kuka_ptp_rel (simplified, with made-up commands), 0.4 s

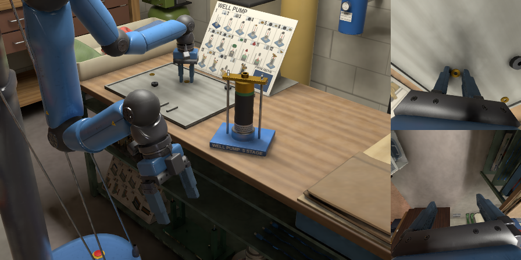R joints 54 -7 133 2 -105 -5, 293 -495 155, 24 -27 -93, 75 66 0, 94. L joints 30 24 71 0 -95 40, 516 464 23, 0 0 -100, -94 35 0, 32. Torso joints 707. Base. Camera 155 -1302 794, 19 85 -49, 97 -23 -2

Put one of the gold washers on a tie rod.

L: PTP_REL {A1 -0.03, A2 0.00, A3 -0.07, A4 -0.02, A5 0.05, A6 0.03}
L: GRIP(13.7)
